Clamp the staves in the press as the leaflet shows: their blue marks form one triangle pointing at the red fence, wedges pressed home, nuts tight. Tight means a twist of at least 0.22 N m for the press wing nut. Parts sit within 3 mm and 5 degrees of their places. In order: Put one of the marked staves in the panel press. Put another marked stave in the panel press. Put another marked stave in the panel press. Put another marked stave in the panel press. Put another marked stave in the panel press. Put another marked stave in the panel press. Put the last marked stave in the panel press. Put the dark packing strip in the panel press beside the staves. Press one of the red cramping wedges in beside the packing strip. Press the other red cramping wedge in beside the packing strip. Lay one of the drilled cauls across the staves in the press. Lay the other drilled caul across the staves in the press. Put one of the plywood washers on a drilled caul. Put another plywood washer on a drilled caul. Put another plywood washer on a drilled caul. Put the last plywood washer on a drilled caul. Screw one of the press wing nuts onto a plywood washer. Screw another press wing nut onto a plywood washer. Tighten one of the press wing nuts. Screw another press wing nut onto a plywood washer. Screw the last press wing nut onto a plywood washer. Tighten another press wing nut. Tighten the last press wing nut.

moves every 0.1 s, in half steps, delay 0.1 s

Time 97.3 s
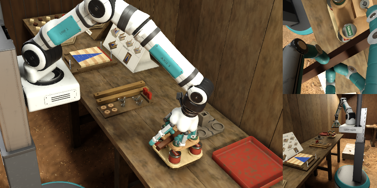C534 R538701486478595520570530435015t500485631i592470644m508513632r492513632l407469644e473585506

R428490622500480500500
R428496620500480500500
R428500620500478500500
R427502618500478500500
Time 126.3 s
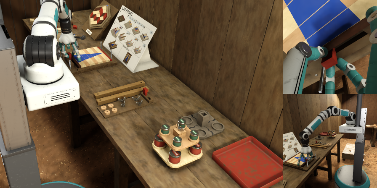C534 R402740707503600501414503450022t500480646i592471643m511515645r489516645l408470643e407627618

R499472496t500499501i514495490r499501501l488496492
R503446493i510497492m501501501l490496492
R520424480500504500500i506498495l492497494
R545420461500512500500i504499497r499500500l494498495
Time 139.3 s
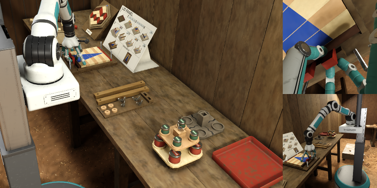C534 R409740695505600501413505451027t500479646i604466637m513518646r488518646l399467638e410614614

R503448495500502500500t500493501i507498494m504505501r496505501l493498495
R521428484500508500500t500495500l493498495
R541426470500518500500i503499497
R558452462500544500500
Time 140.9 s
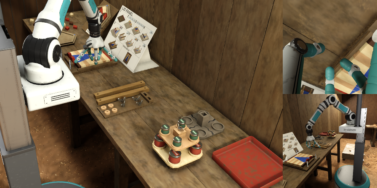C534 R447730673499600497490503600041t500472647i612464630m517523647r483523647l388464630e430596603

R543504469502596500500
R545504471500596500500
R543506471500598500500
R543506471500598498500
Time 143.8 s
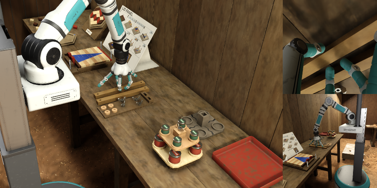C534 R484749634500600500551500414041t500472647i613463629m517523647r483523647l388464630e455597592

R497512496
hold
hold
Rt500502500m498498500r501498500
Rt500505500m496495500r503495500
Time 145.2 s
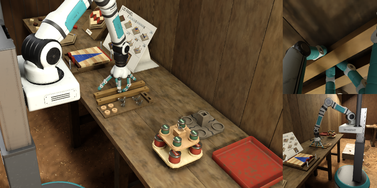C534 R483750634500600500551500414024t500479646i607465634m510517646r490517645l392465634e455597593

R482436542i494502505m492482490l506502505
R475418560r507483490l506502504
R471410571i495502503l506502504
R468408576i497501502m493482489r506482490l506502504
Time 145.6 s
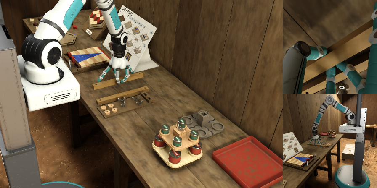C534 R480738643501600501551500414024t500479646i601467639m510517646r490517645l398467638e450592592

R470412573i498501501l507502504
R472420567i497501502
R479436551
R484456534i497501502m494481490r506482490l504501502
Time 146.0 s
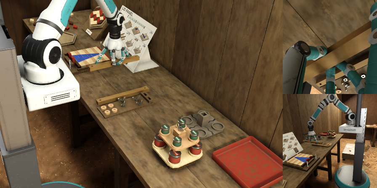C534 R473718660501600500551500414024t500478646i597469642m510516646r490516645l407470643e441587591

R493478516
R497490505
Rm495481489r505482490l502501501
hold
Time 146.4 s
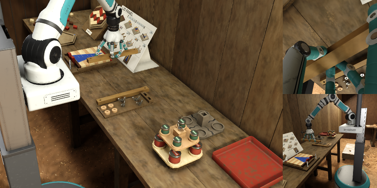C534 R472715664500600500551500414024t500478646i595469643m510516646r490516645l409470645e440586591

hold
Rr504481490 B499504500
Rm496481489 B498510500
B497518500
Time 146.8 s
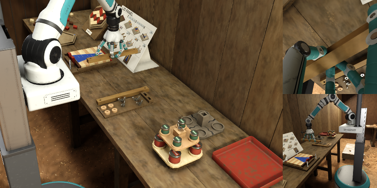C534 R472714664500600500551500414024t500478646i595469643m510516646r490516645l411471645e440586592

B495525500
Rt500523486m497481490r503481490 B494531500
B493536499
B492541499
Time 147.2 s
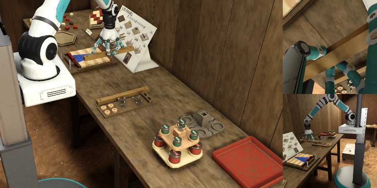C534 R465715672500600500551500414024t500478646i595469643m510516645r489516645l411471645e433586600

B491546500
Rm498481491r503482491 B490550500
B489552500
B489553499
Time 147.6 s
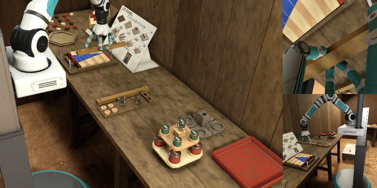C534 R453715687500600500551500414024t500478646i595469643m510516645r489516645l411471645e421586615

B490553499
B490553500
Rt500524486m499480491r501481492 B490552500
B490549500
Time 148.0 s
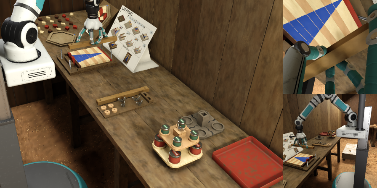C534 R438715705500600500551500414024t500478646i595469643m510516646r489516645l411471645e406586633

B491545499
B492541500
B493536500
B494530500
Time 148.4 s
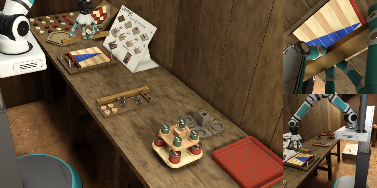C534 R425715721500600500550500414024t500478646i595469643m511515646r489515646l411471645e393586649

B495524499
Rm500481491r500481491 B497517500
B498509500
hold
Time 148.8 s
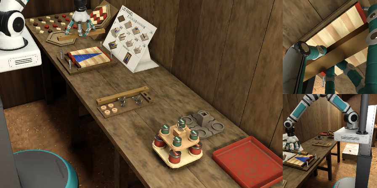C534 R419715730500600500550500414024t500478646i595469643m511515646r489515646l411471645e387586657

hold
hold
hold
Rt500525484m501481491r499481491
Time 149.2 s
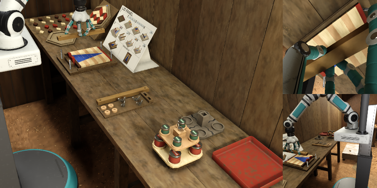C534 R419714729500600500550500414024t500478646i595469643m511515646r489515646l411471645e386586657

hold
hold
hold
R499516496
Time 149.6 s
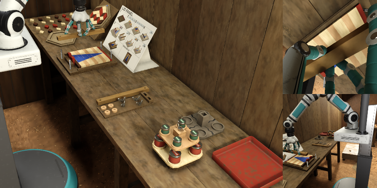C534 R418715730500600500550500414024t500478646i595469643m511515646r489515646l411471645e386586658

R497536496m502481492r498481492
R497544496
R499538496
R499522496
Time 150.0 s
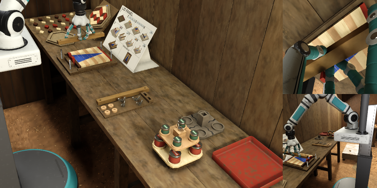C534 R418722730500600500550500414024t500478646i595469643m511515646r489515646l411471645e387589660

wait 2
Rm503481492r497481492
hold
R500506498
R501522496502500500500
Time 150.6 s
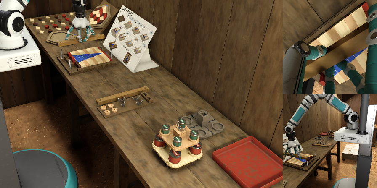C534 R418724730500600500550500414024t500478646i595469643m511515646r489515646l411471645e388591661

R501530494504498499500
R499526494
R499518496
R497516496m504481492r496481492
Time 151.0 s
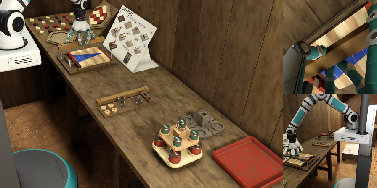C534 R418730729501600502551501414024t500478646i595469643m511515646r489515646l411471645e389594663

R500512498
hold
hold
hold
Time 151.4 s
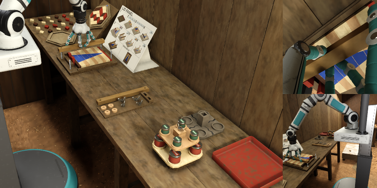C534 R418733729501600502551501414024t500477646i595469643m511515646r489515646l411471645e389595664

R499518496
R500538498
R500540498m505481492r495481492
R500528498
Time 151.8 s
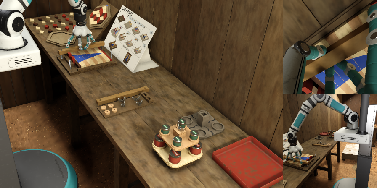C534 R418738729501600502551501414024t500477646i595469643m511515646r489515646l411471645e390598666

R499514496
hold
hold
Rt500520489m500487495r499487495
Rt500507497m501495499r499496499
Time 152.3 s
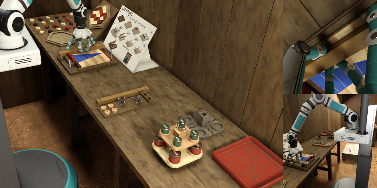C534 R418741729501600502551501414025t500477647i595469643m511516647r489516646l411471645e391601667

Rt500499500m501500500r499500500
Rm501500500r499500500
Rm501500500r499500500
Rt500500499m501500500r499500500
Rt500498499m503502499r497502499
Rt500497499m504503499r496503499
Rt500497500
R500498498t500499500i505498497m502503500r498503500l493498496
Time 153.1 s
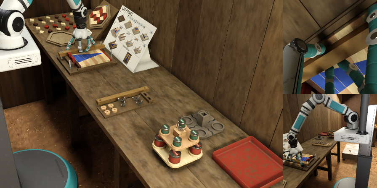C534 R418741729501600502551501414033t500473646i595469643m514518646r486518645l411471645e391601667

Rt500501501i510497493m501503501r499503501l487496492
Ri512496491l482494488
Rl485495490
Rl489496492
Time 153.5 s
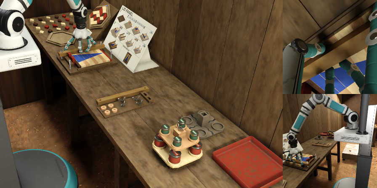C534 R418741729501600502551501414037t500473647i602467638m515521646r484521646l397466637e391601667

Ri506498495l494498495
R500494498t500498500m501501500r499502500l497499497
R500474498
R501448494i504499497m501501500r499501500l498499498
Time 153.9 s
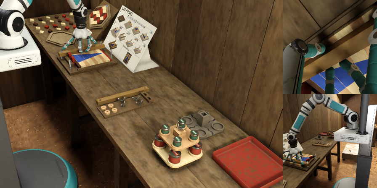C534 R418741729501600502551501414039t500472647i606466635m516522647r484522646l389464631e391601667

R508424476500498500500i504499497l497499497
R520416455500494500500i504499497
R535442428500476500500i504499496
R547480407498458500500i504499496
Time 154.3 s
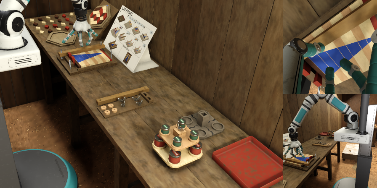C534 R421726723501600502555502416041t500471647i610465632m517523647r483523646l388464630e389590660

R550504401498446500500i503499497
R549508405500440500500
R545508406498436500500
R543508408498432498500
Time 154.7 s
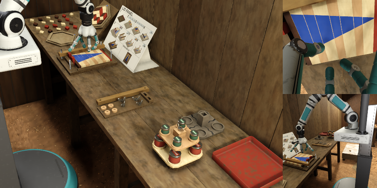C534 R432726702500600502584502445041t500471647i613464629m517523647r483523646l389464630e395584650

R542508412500428498500
R540508415500428498500
R541508417498426498500
R541508417498426498500
